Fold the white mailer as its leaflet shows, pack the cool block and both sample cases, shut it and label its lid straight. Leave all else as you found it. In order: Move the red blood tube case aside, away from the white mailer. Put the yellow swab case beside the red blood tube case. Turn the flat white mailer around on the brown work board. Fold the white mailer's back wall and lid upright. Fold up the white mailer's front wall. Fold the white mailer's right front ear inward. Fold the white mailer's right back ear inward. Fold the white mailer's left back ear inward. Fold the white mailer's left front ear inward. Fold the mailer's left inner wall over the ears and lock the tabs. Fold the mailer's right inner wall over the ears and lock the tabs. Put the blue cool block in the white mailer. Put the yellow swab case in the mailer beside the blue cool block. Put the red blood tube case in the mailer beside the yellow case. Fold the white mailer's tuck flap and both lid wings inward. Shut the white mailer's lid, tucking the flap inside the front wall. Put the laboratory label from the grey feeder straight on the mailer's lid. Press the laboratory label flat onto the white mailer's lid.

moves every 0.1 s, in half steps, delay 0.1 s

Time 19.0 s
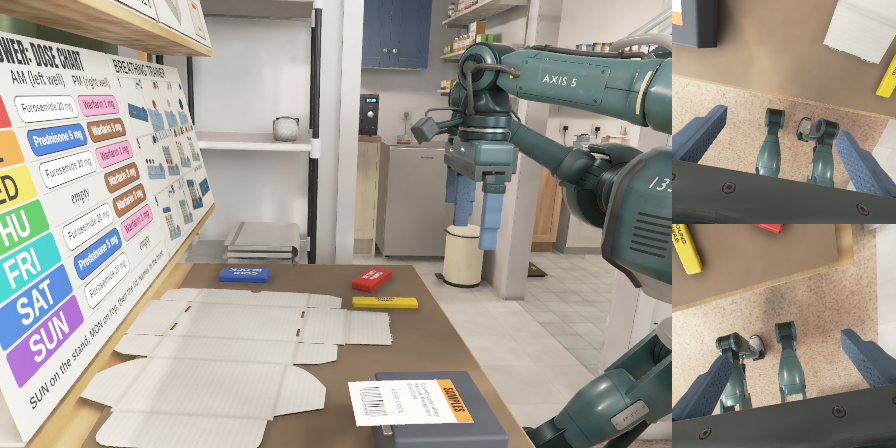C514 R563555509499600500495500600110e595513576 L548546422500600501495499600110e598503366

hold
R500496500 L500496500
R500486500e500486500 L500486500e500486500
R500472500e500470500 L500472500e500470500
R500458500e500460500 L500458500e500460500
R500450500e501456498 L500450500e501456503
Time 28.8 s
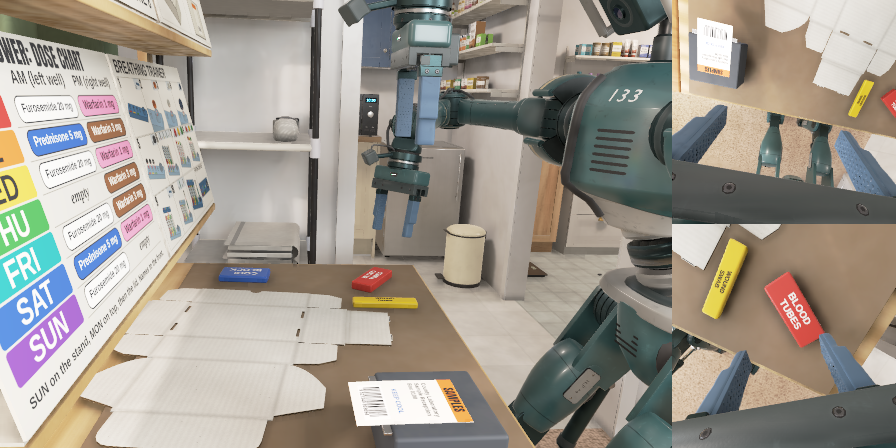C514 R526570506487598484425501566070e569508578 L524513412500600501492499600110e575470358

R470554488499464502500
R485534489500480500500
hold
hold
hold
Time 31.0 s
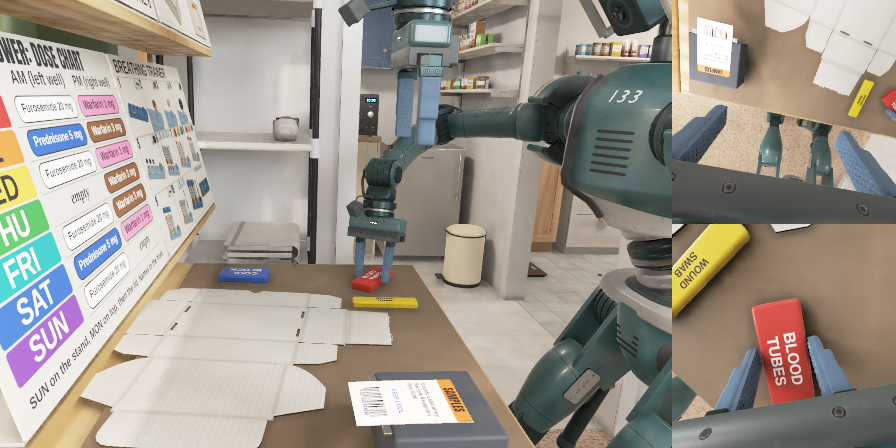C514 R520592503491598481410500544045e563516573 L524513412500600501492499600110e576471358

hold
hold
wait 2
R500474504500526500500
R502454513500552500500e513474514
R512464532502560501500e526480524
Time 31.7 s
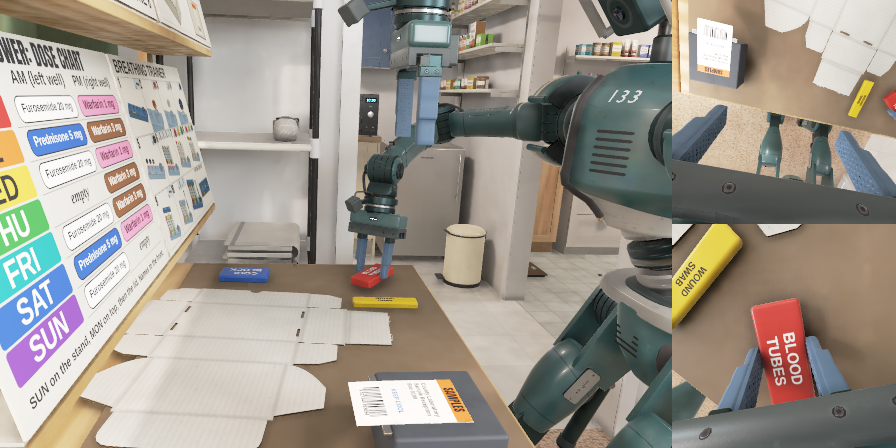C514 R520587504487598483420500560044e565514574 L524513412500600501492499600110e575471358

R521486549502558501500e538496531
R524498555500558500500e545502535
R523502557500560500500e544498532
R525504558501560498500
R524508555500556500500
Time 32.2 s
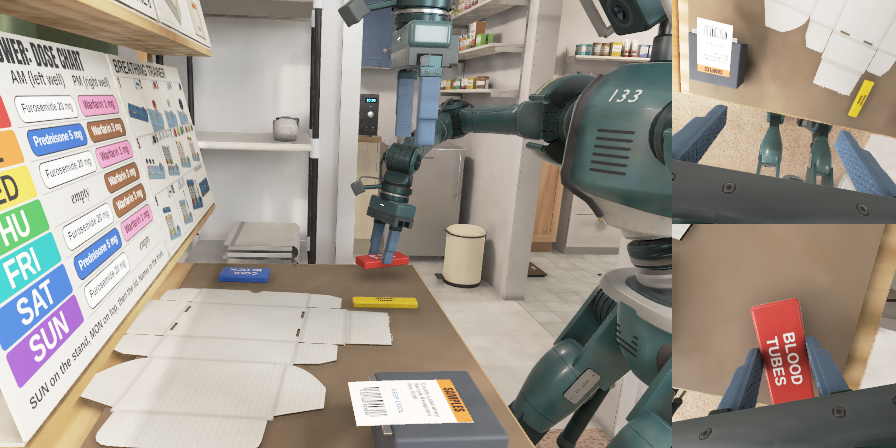C514 R526586518480598493464500593044e576513583 L524513412500600501492499600110e576470358

R521522544500548500500
R513534530501538498500
R505530515501522498500
R501518505500508500516
hold
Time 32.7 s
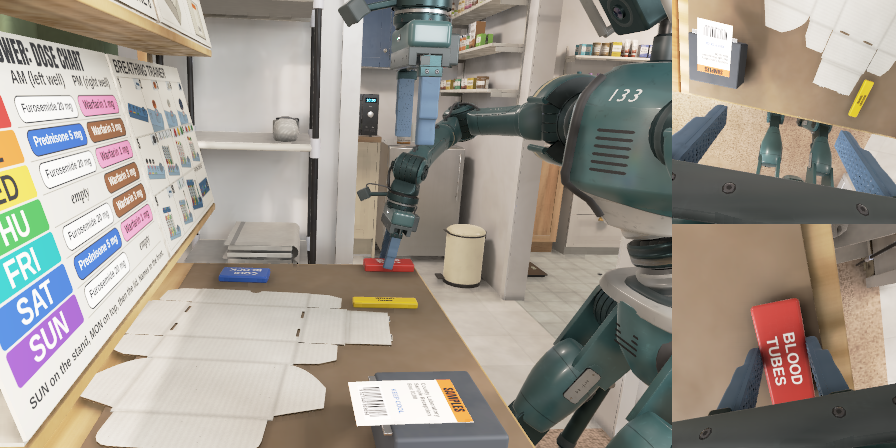C514 R529592526479598498493500600049e580515585 L524513412500600501492499600110e575470358

R500502500
hold
hold
hold
R501492498
R500460500
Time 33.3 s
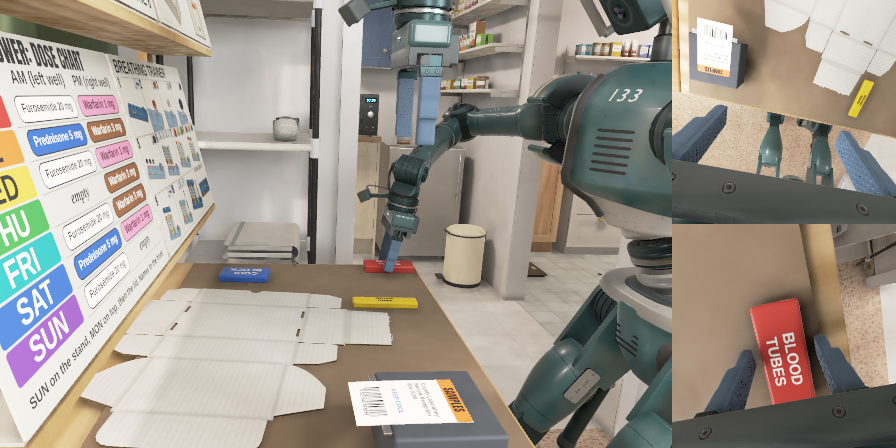C514 R530592525479598498493500600060e580515585 L524513412500600501492499600110e576470358

R500432500
R500450500
R500484500
hold
hold
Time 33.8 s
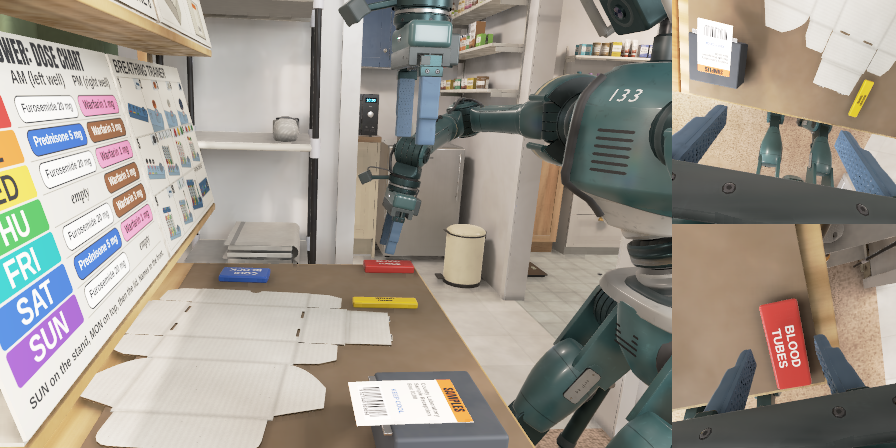C514 R529582526479598498493500600060e582513586 L524513412500600501492499600110e575470358

R500492459502500501480
R500486415e427496458
R498484398500502500500e414492444
R498484398500504500500
R499482401
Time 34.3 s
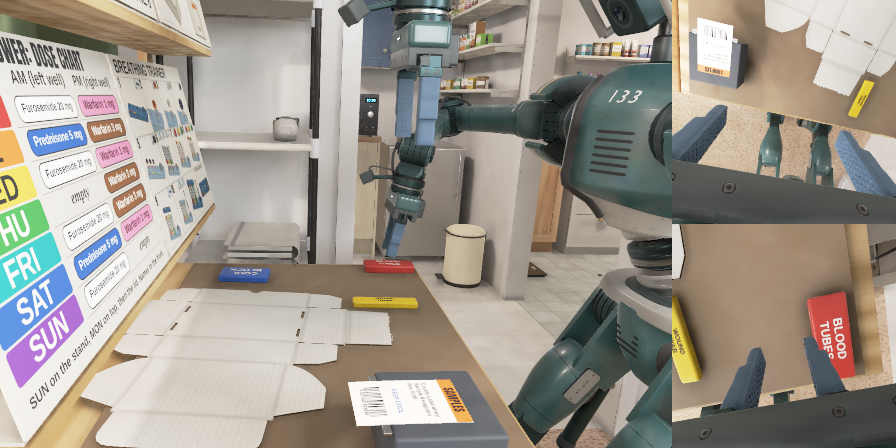C514 R529579505479598499494500600040e565512575 L524513412500600501492499600110e576471358

R499484401500502500500
R498484398500502500500
R499488401500502500500e439498410
R491506414e451502419
R484526431e466512435
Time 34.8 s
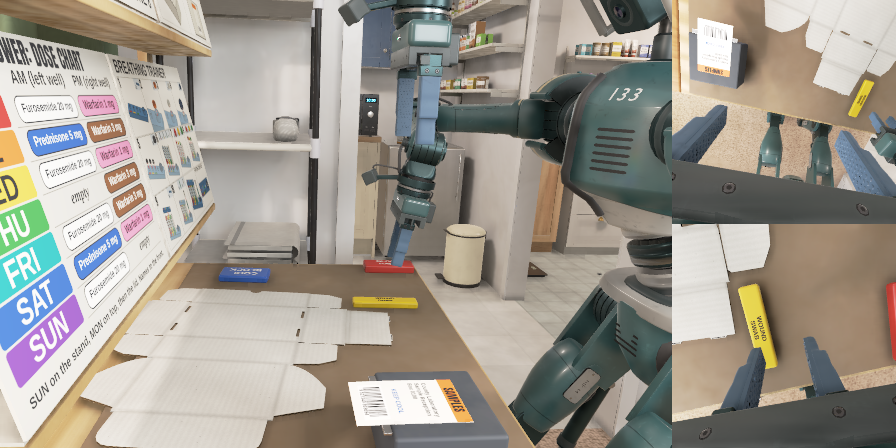C514 R528576478479598500496500600040e548512552 L524513412500600501492499600110e575471358

R487522463
R495506488
hold
R500500500
R498504499
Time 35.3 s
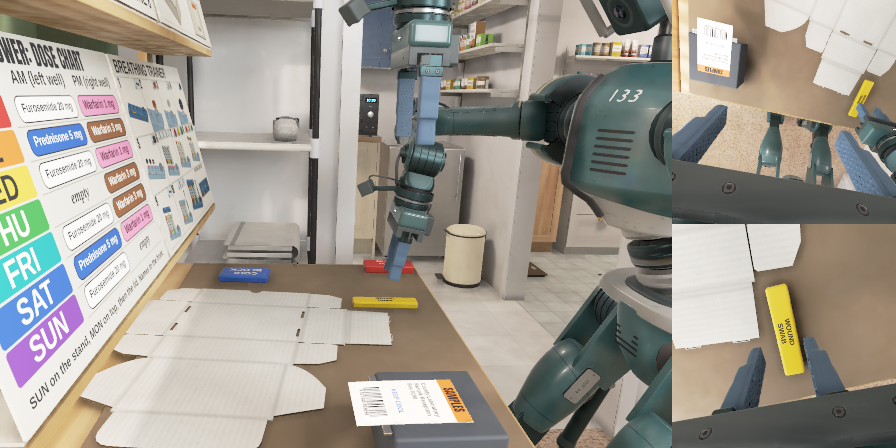C514 R526579474479598499496500600040e546514547 L524513412500600501492499600110e576471358

R497520501
R495538501
R493546501
R494544499
R496538500
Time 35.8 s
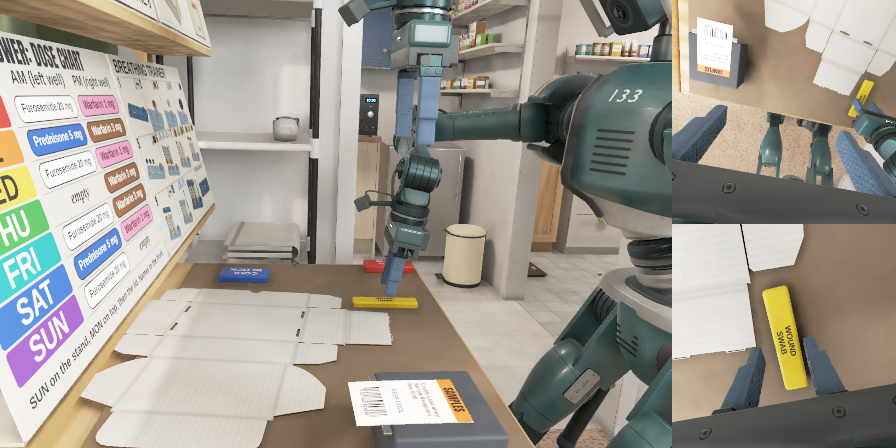C514 R525589474479598499496500600040e546519546 L524513412500600501492499600110e576471358

R497526501
R498514499
hold
R500500500
R499498502500500500476
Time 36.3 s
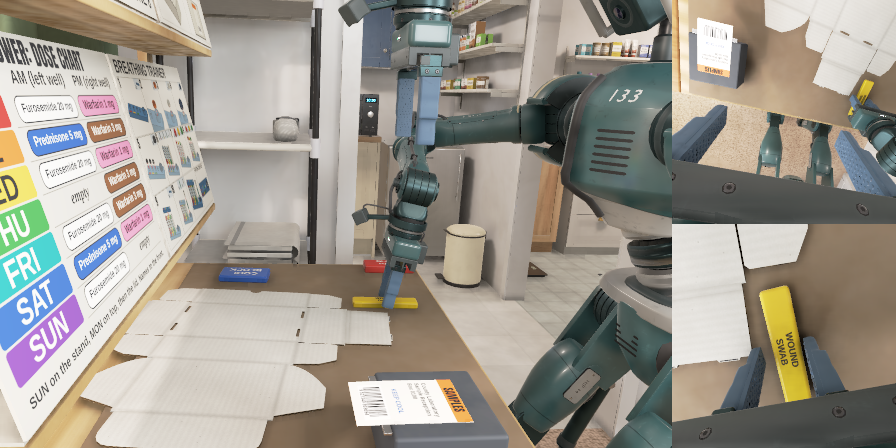C514 R525592474479598499496500600040e546521546 L524513412500600501492499600110e576471358

hold
R500500500
hold
hold
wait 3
R504472521
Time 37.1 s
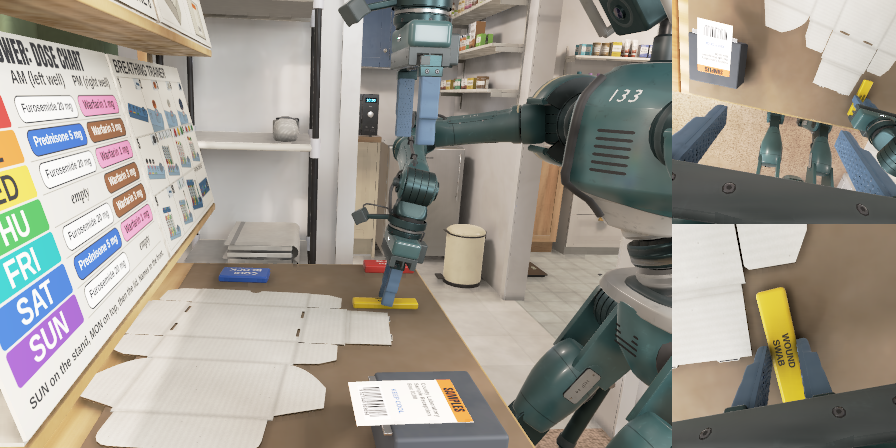C514 R524592474479598499496500600027e546521546 L524513412500600501492499600110e576471358

R508450546500498500500
R510462575e535470573
R511492594500498500500e548478585
R510504600500496500500
R511508598
